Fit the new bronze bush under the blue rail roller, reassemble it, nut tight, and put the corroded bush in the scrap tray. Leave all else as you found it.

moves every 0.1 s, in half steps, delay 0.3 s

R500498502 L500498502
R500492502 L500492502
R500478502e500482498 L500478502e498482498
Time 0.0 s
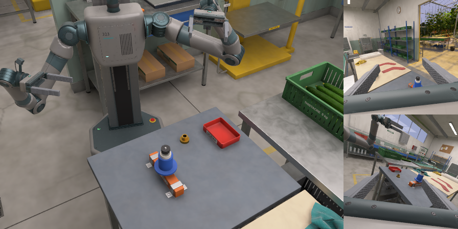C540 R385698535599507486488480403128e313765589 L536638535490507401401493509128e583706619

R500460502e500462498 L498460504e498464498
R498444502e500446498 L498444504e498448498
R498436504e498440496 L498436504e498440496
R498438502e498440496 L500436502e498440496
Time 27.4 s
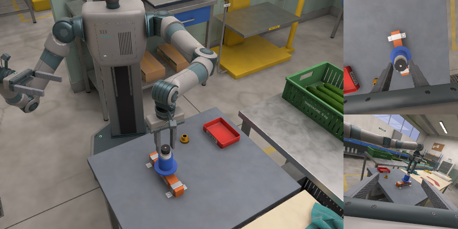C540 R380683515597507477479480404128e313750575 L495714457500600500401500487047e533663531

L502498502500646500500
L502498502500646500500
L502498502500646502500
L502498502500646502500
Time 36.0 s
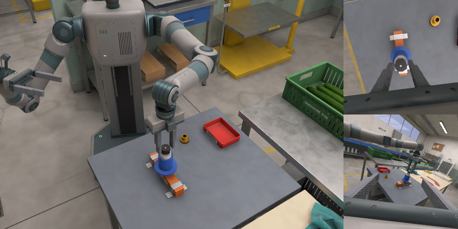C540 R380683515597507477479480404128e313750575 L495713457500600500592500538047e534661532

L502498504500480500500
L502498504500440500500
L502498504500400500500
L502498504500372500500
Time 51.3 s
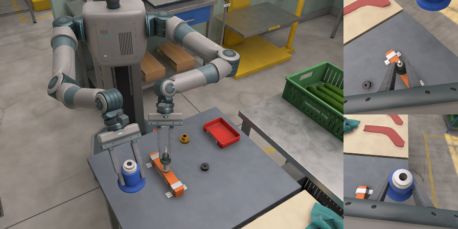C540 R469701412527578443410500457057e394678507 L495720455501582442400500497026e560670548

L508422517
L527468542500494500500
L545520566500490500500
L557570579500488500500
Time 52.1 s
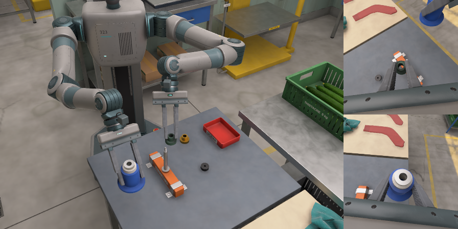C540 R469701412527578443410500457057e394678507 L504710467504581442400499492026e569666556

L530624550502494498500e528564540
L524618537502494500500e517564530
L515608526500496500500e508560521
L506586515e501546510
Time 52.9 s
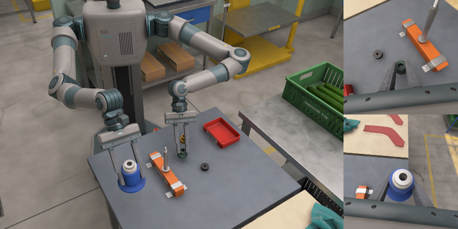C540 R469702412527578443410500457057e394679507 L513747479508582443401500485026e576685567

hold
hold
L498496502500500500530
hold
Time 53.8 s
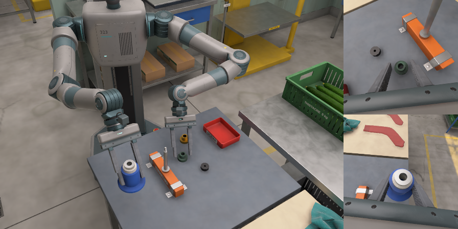C540 R469701412527578443410500457057e394679507 L513749479508582443401500485056e576686567

L497438544
L500436568500498500500
L505446591502494500500e528472536
L509462608502494500500e529478544
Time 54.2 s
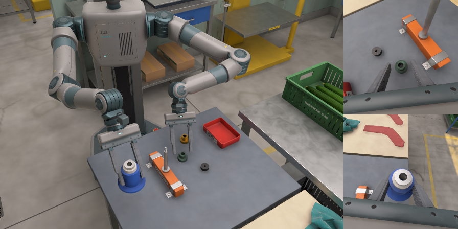C540 R469702412527578443410500457057e394679507 L513743483508582443401500485070e578683569

L512474616502492500500e532482550
L514492606502492498500
L514516584
L512536554502494498500
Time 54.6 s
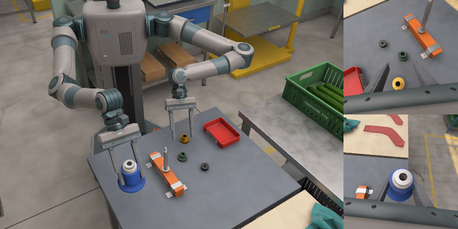C540 R469701412527578443410500457057e394679507 L515736501510582443402499482070e583679576

L509542523
L503532504500498500500
L500518498
hold
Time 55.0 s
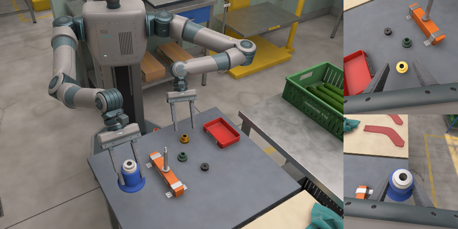C540 R469701412527578443410500457057e394679507 L517740509512582444402500479070e586681582

hold
hold
hold
hold
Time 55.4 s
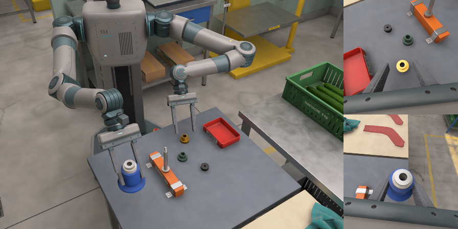C540 R469701412527578443410500457057e394679507 L517743509512582444402500479070e586683582

L498498502
L498500502
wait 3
L498510496500500500488
L497522490500502500500
L495532487
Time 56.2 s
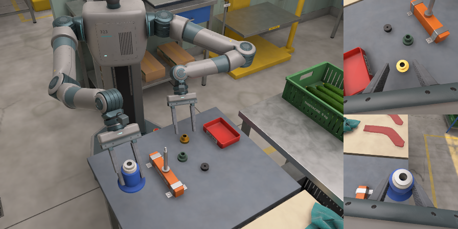C540 R469701412527578443410500457057e394679507 L517743509512582444402500479070e586683582

L495532487
L495522491
hold
hold
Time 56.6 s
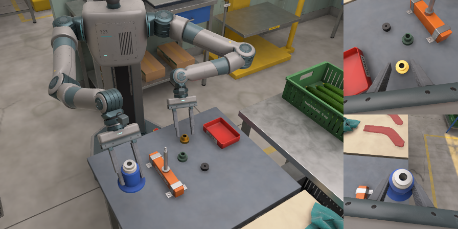C540 R469701412527578443410500457057e394679507 L517748506511582444402500480058e585686581

hold
L498496502500500500460
hold
hold
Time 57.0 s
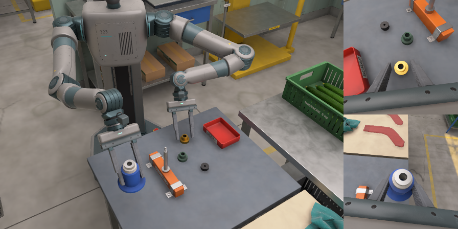C540 R469701412527578443410500457057e394679507 L517749506511582444402500480058e585687581

hold
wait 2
L498478500
L495454493e501474490
L485428472500504500500e491462473
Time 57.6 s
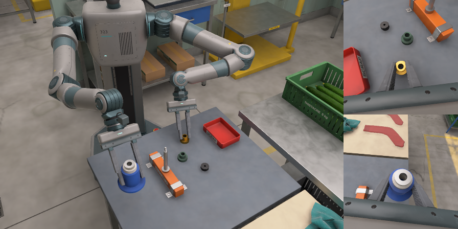C540 R469701412527578443410500457057e394679507 L517749506511582444402500480027e585687581

L474408451500508500500e481450455
L466400429500510500500e471448442
L462396417498512500500e465446437
L458398410498512500500
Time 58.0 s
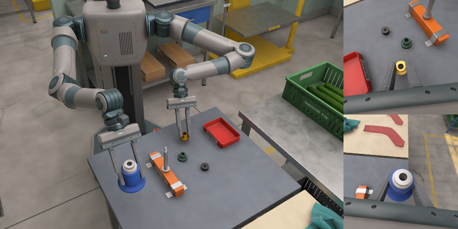C540 R469701412527578443410500457057e394679507 L515740502510582444402500481027e584681578

L458398410498512500500
L456396410498512500500
L456398410498512500500
L457402408498512500500
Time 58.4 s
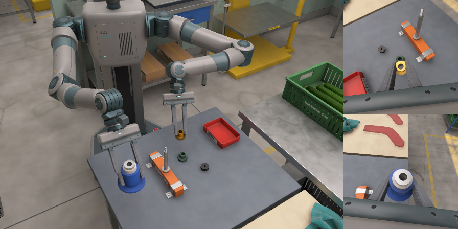C540 R469702412527578443410500457057e394679507 L509724488507582444401500488027e578673567

L457412406498512500500
L455430402e437466436
L455452404498506500500e435476438
L461474419e444484449
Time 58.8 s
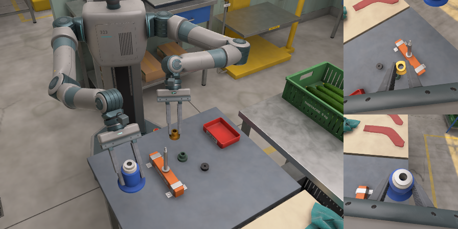C540 R469701412527578443410500457057e394679507 L502708472503583444400500495027e570665557

L471488438
L482494464
hold
hold
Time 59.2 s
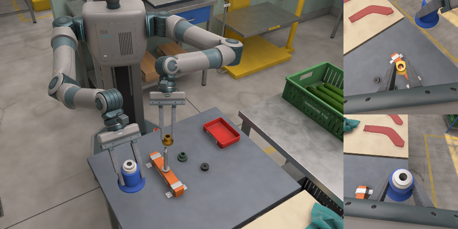C540 R469702411527578443410500457057e394679507 L496703456501582443400500497027e560661548

hold
hold
hold
L498512502
L498526502
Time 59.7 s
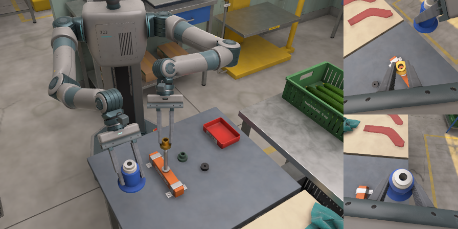C540 R469701412527578443410500457057e394679507 L495703455501582443400500497027e559661547

L498538504
L498542504
L500540504
L500542504
L498552502
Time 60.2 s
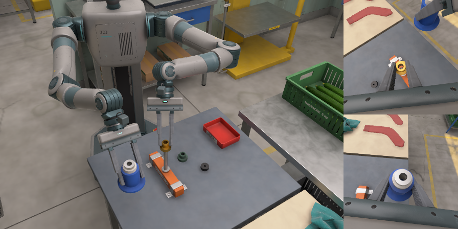C540 R469701412527578443410500457057e394679507 L495707455501582443400500497027e559664547

L498566502
L498578502
L498582502
L498580504
